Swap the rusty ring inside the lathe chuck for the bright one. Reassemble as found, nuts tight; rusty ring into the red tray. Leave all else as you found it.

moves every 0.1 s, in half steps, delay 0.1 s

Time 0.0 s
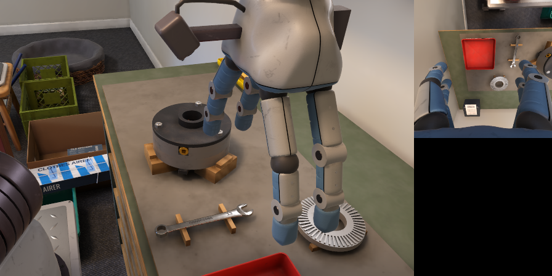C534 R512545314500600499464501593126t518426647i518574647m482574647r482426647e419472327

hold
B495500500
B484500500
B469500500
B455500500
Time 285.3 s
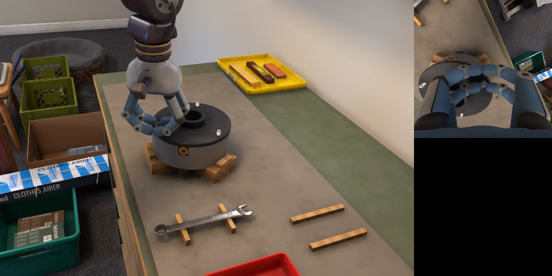C534 R477590394500600500401500514000t519493630i518506629m482512631r482489631e420478338

R492502502498546499500i500499499r500505497
R484502504498588500500
R483502508500608500500
R486502512500612500500m500496498
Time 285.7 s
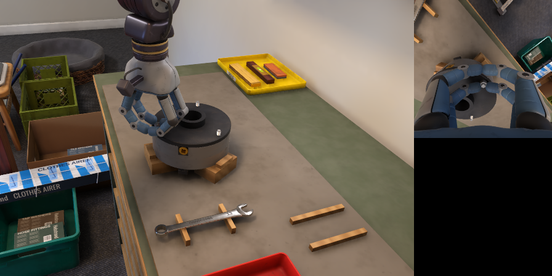C534 R476590395501600500411501546000t519493630i518506630m482512631r482489631e420477338

R489502513500612500500
R491502514500612502500
R496502517500612502500
R498502517500610500500
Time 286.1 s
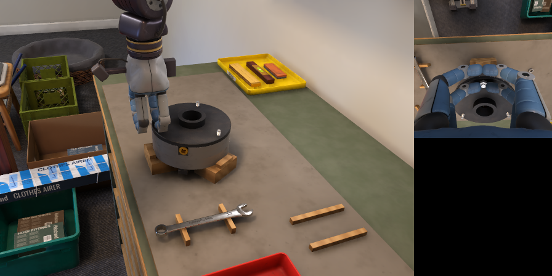C534 R474590398501600500475500597000t519493630i518506630m482512631r482489631e419478339

R502502516500610500500
R506502515500604500500
R504502509500564500500t500498500i500501500m500497498r500503498
R500500502500514500500t500495500i500506500m500500499r500499499
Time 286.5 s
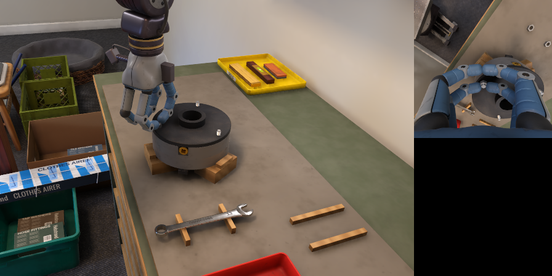C534 R474590401501600500554500584000t519493630i518506630m482512631r482489631e420479341

R497500495500458502500t500493501i500508501m500503500r500496500
R495500489500414502500t500494501i500508501
R496500484500394500500
R498500484502388500500
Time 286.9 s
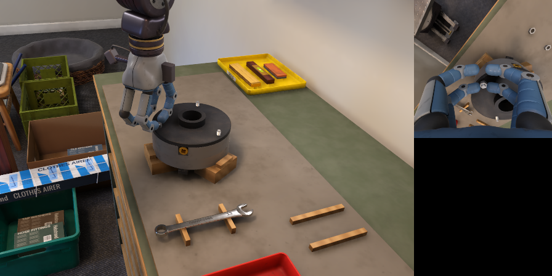C534 R474590400500600500532500595011t519486631i518513630m482514631r482486631e420478340

R502500483502388500500
R506500484500390500500
R509500486500390500500
R511500487500388500500t500503500i500498500m500498500r500502500
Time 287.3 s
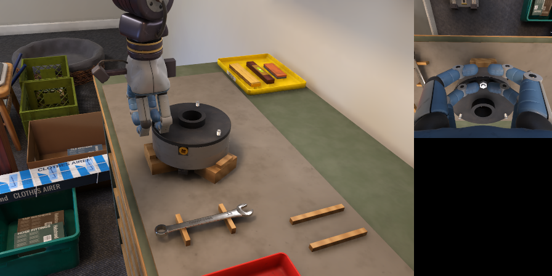C534 R474590397500600500451500587015t519485631i518516631m482515631r482485631e419478338

R514500490500388500500t500506500i500495500m500495500r500505500
R513500495500398500500m500495500r500505500
R510500498500436500500t499505500i500495500m500495500r500505500
R504500499500476500500t499504500i500495500m500500499r500501500
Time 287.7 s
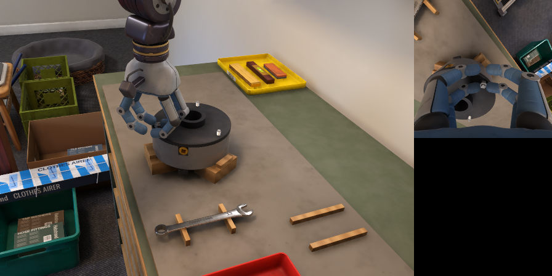C534 R477590394500600500403500524006t519490631i518512631m482512631r482488631e420478338

Rt500503500i500495500m500500499r500500499
Rt500504500i500495500
R498502500500500498500t500500499i500498499m500497499r500504498
R498500500500506498500t500501497i500496496m500493497r500507496
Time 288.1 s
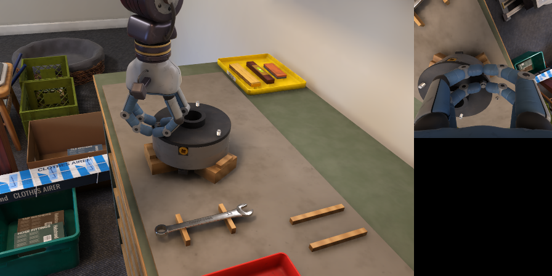C534 R477590394500600500401500514000t518494631i518507631m482512631r482488631e420478338

R492500502500546500500t500500498i500498497m500496498r500505498
R487500505500590500500m500496498
R486500510500608500500i500499500
R486500512500612500500
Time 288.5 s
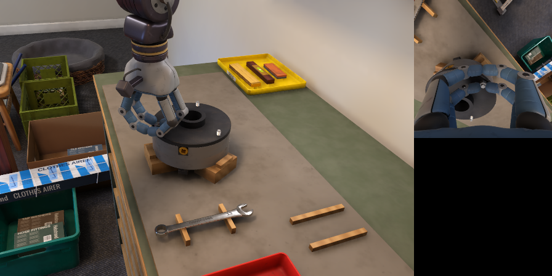C534 R476590395501600500411501547000t518493630i518507629m482512631r482488631e419477338

R491500513500612502500
R494500516500610502500i500499499
R496502517500610500500
R500502516500612500500
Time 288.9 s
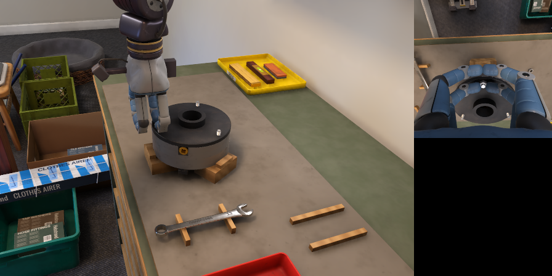C534 R473590398500600500475500597000t518493630i518507630m482512631r482488631e419478339

R504502516500612500500
R506502515500602500500
R504502509500564500500t500498500i500501500m500497499r500503499
R500500502500514500500t500495500i500505500m500501499r500499499
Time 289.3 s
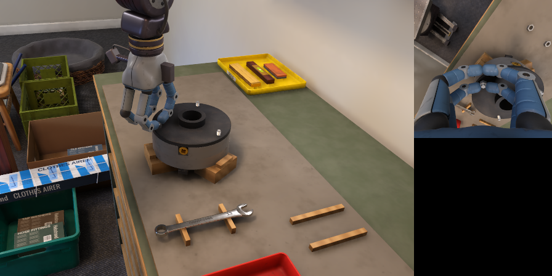C534 R474590401501600500554500584000t518493630i518507630m482512631r482488631e420479341

R496500493500456502500t500492501i500508501m500503500r500497500
R495500487500412502500r500496500
R496500484500394500500m500503500
R498500484502390500500
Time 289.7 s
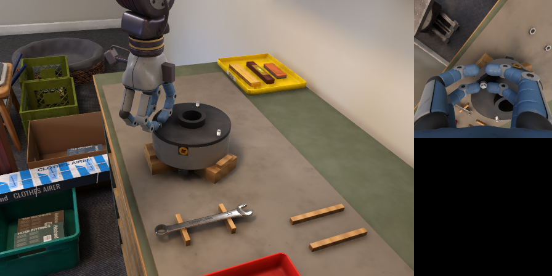C534 R473590400500600500532500595011t518486631i518513630m482514631r482486631e420478340

R502500483500390500500m500501500
R506500484500390500500
R509500487500388500500
R511500487500388500500t500503500i500498500m500498500r500502500
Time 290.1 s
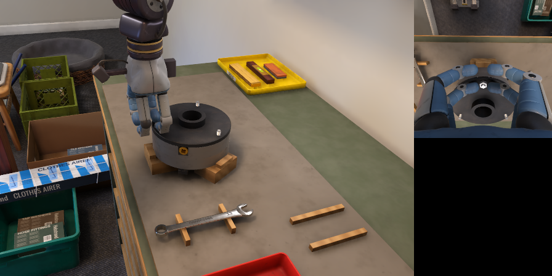C534 R474590397500600500451500587014t518485631i518515631m482515630r482484631e419478338

R514500490500390500500t500506500i500495500m500495500r500505500
R515500494500398500500r500505500
R510500498500436500500t500504500i500495500m500495500r500505500
R503500497500476500500t500503500i500495500m500501500
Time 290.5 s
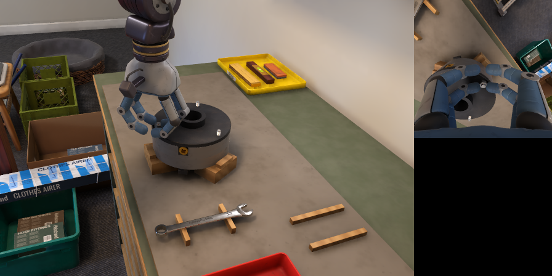C534 R477590395500600500403500524006t518490631i518511631m482512631r482488631e420478338

Rt500503500i500495500m500500499r500500499
Rt500504500i500495500m500500499r500500499
R498502500500500500500t500499499i500499499m500499499r500502499
Rt500501498i500497497m500495498r500505498
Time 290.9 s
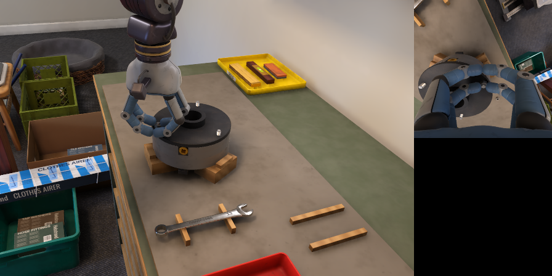C534 R477590394500600500401500514000t518493631i518507631m482512630r482488631e420478338

Rt500500498i500498497m500496498
Rt500503498i500495497m500494497r500508497
R498500500500506500500t500501499i500498499m500497498r500505498
R493500504500542500500t500501500m500497499
R487500505500580500500i500499500
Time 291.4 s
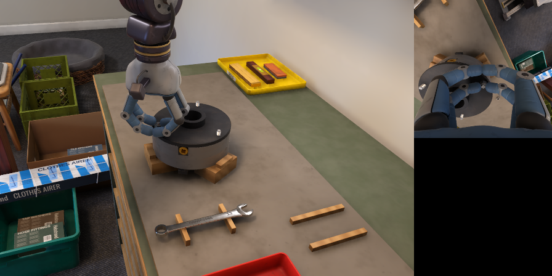C534 R477590394500600500402500520000t518492630i518505629m482512630r482488631e420478338

R485500508500598500500
R488500511498602500500
R489500513498600500500
R491500514500600500500
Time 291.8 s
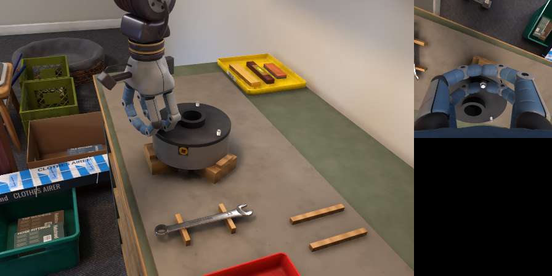C534 R474590396500600500440501580000t518492630i518506630m482512631r482488631e419478338

R495500515500602500500
R497500515500594500500
R498502509500558500500m500496498
R499502504500522500500
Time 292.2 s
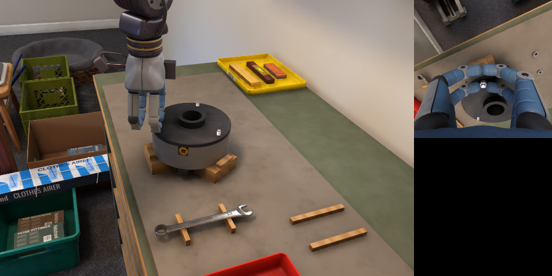C534 R473590399500600500506500600000t518492630i518506630m482513631r482487632e419478340

hold
R500500500
hold
Rt500498500i500502500m500498499r500503498
R500500500502498500500t500493501i500508501m500502499r500498499
Rt500490500i500511500m500505499r500495499
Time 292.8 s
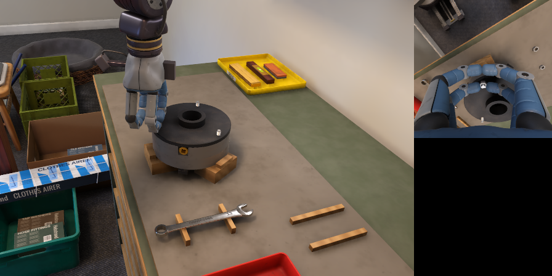C534 R473590399500600500510500599000t518492630i518506630m482513631r482488631e419478340

Rt500492500i500510500r500494499
Ri500506500m500504500r500496500
hold
hold
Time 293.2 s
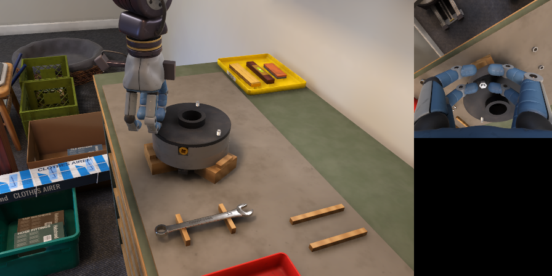C534 R473590399500600501509499600018t518483630i518517630m482517630r482483630e419478339

R500490502
R501478504500498500500
R499474513500496500500
R500478525498494500500
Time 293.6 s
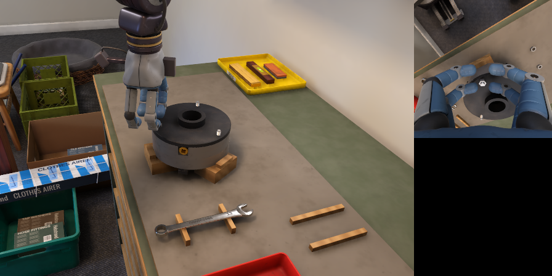C534 R473587400500600501509499600019t518482630i518517630m482518630r482482630e419478339

R502488545500488500500
R502500561500484500500
R502508584500478500500
R501514598500474500500
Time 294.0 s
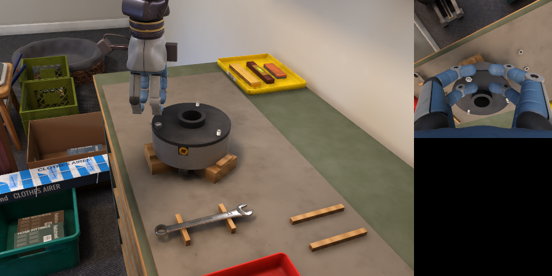C534 R473585409500600500501500600019t518482630i518517630m482518630r482482630e420479344

R502520594500474500500
R501526582502476500500
R501536566502482501500
R502548551500488500500
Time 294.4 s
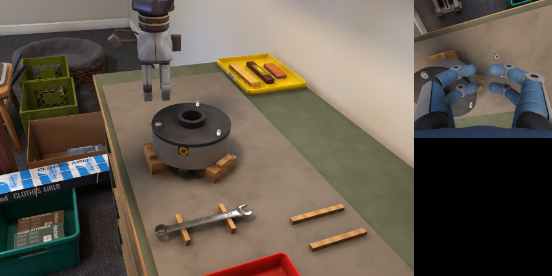C534 R474589429500600500481500598019t518482630i518517630m482518630r482482630e425487358

R502560534500490500500
R499566523502492500500
R500554510
R501536504
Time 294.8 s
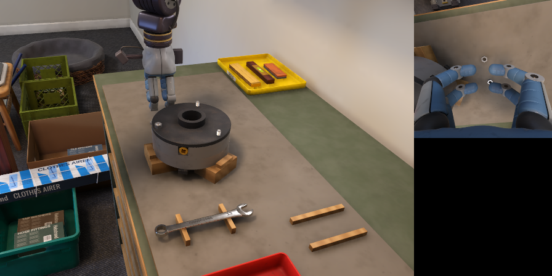C534 R474601437500600500474500596019t518482630i518517630m482518630r482482630e429494367

R500516500
hold
R500500500
hold
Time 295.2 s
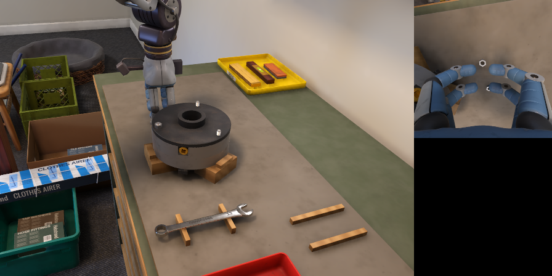C534 R474606438500600500473500596019t518482630i518517630m482518630r482482630e430496369

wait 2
R500512500500498500500
R498524500500496500500
R498530500
R500526500t500503500i500499500m500499500r500502500
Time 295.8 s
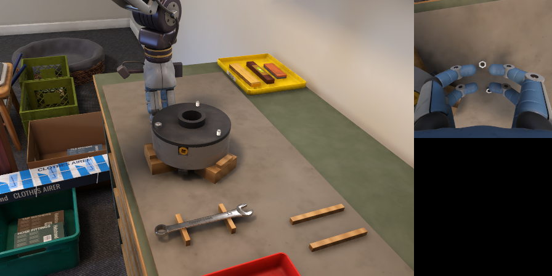C534 R474609438500600500472500596019t518482630i518517630m482518630r482482630e431497370

R500514500t500506500i500495500m500495500r500505500
R500504500500502500500
Rt500504500i500495500m500495500r500505500
Rt500503500i500495500m500495500r500505500
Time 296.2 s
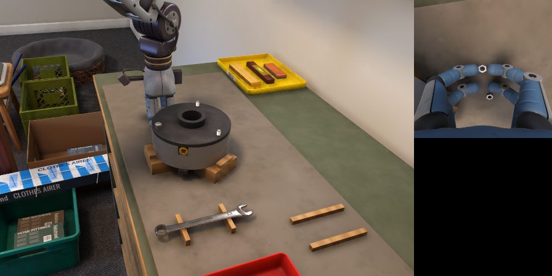C534 R474612438500600500472500596011t518487630i518514630m482515630r482486631e432498371

R500498500i500495500m500495500r500505500
Rt500498500i500501500m500495500r500505500
R500500500500498500500i500501499m500495500r500505500
Rm500495500r500505500
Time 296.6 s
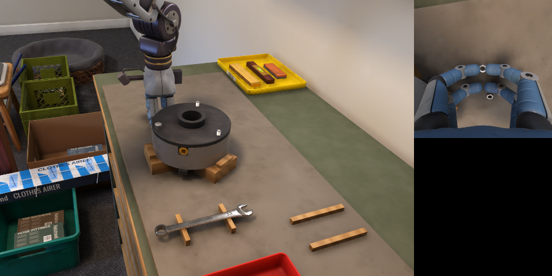C534 R474612438500600500472500596008t518488631i518512631m482509630r482491631e432498371

Rt500503499i500496499m500498499r500502499
Rt500506497i500491496m500494495r500506495
Rt500503500i500498500m500497499r500502499
Rt500502499i500498499m500497499r500503499
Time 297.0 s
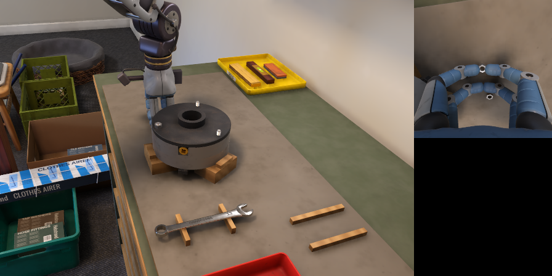C534 R474612438500600500472500596008t518488631i518511630m482507630r482494630e432498371

Rt500505497i500493496m500493496r500507496
Rt500508495i500488493m500488492r500512492
R500500500r500513492
R500488500t500509495i500487493m500488493
R500472500
R502444500
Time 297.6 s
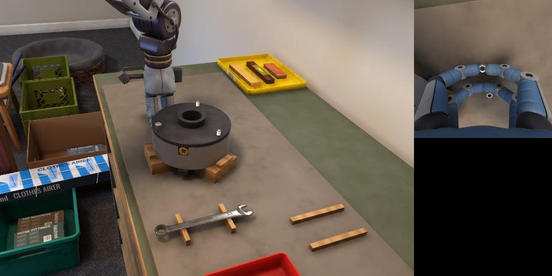C534 R474610438500600500472500596007t518488631i518511631m482506630r482495630e431498371

R503424495i500487492
R509418487
R520424481
R528438471
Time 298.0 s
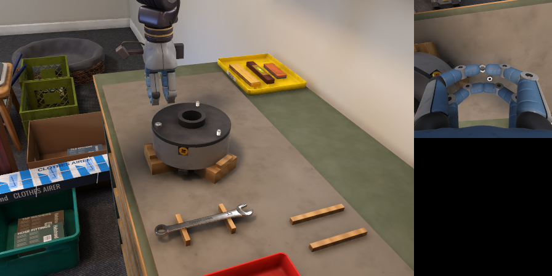C534 R475594436500600500472500596007t518488631i518511631m482506630r482495630e429493365

R536450463
R548464451500502500500
R558476441
R569488428498502500500
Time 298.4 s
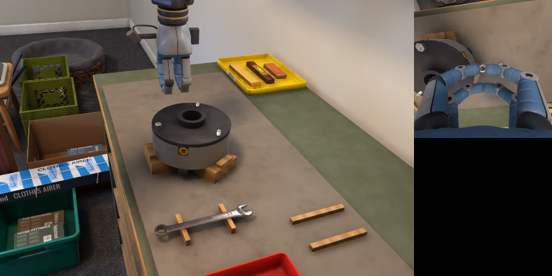C534 R485584427500600500473500596007t518488631i518511631m482506630r482495630e429489358

R578498422498504500500
R581502419500504500500
R579500417
R573500425500502500500
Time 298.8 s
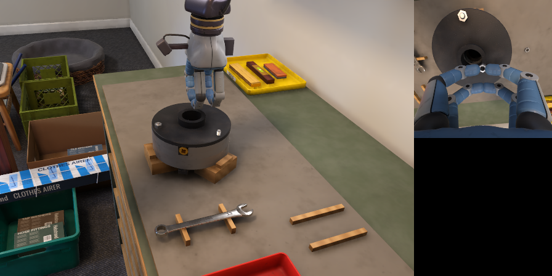C534 R501583409500600500475500597007t518488631i518511631m482506630r482495630e436488351

R563502436
R545502454500502498500
R528502471
R513500487
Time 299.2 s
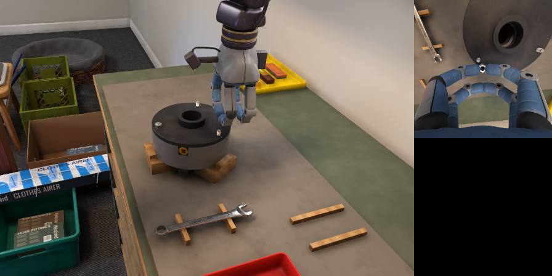C534 R513584397500600501476499597007t518488631i518511631m482506630r482495630e441488346

hold
hold
hold
hold
R492508500
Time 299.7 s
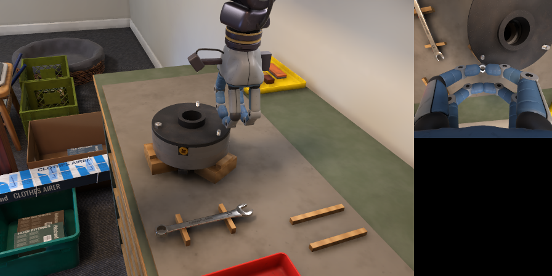C534 R514584396500600500476500597007t518488631i518511631m482506630r482495630e442489345

R485514497
R487518497
R491518498
R496516499
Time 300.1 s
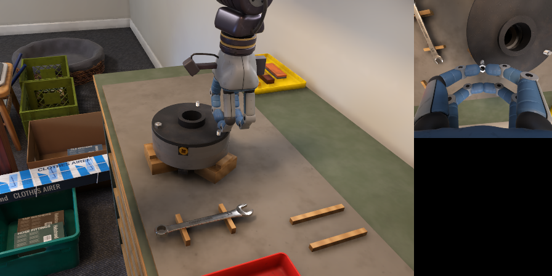C534 R512586395500600500476500597007t518488631i518511631m482506630r482495630e441488345

R498510500
hold
hold
R501502494498544500500
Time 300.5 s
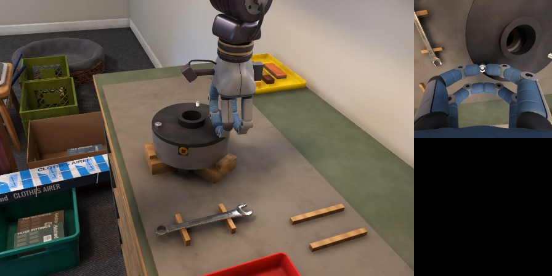C534 R512588395500600500476500597007t518488631i518511631m482506630r482495630e441488345

R501504487498588500500
R498502484500604500500
R494502485500604500500
R490502486500604500500
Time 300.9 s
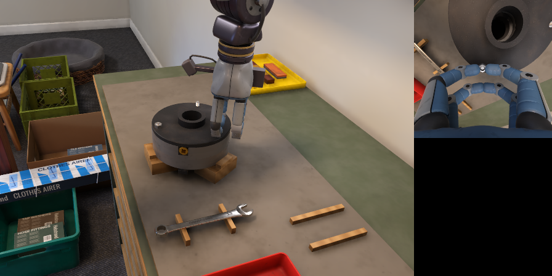C534 R512588393500600500527500596007t518488631i518511631m482506630r482495630e441488344

R489502488500604500500
R486502491498604500500
R484502492498604500500
R483502496498604500500
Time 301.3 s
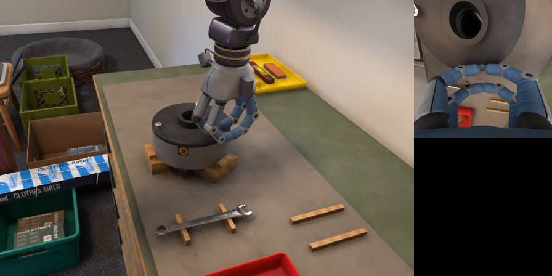C534 R509588390500600500587500549007t518488631i518512631m482506630r482495630e439486342

R483502498500596500500t500507496i500490495m500491495r500509495
R490502500500560500500t500502499i500496499m500497499r500503499
R496502501500514500500t500499500i500499500m500500501r500500501
R504502501500456500500i500501500m500501500r500499500
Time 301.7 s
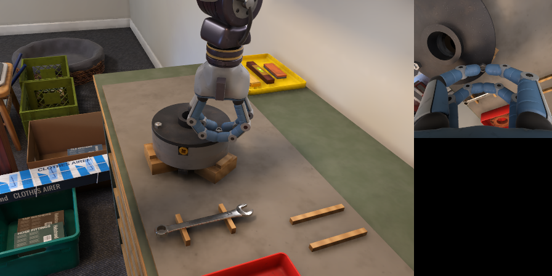C534 R507588390500600500599500487007t518489631i518512631m482506630r482495630e437485341

R513502501500412500500t500498500
R515502505500392500500t500498500i500501499m500501499r500499499
R514500507500390500500t500496500i500503500m500502499r500498499
R513500509500390500500t500496500i500505500m500506500r500494500
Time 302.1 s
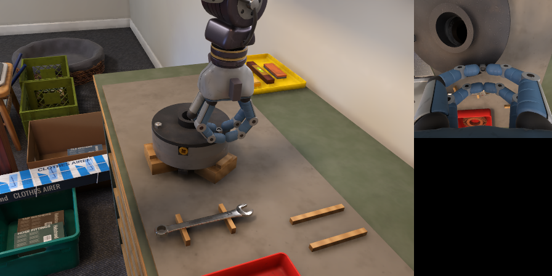C534 R509589390500600500592500539010t518487631i518513631m482508630r482493631e439486342

R511500512500388500500t500498500i500503500m500507500r500493500
R508500515500388500500i500501500
R506500517502390500500t500504500i500498500m500498501r500503500
R502500518502390500500t500507500i500495500
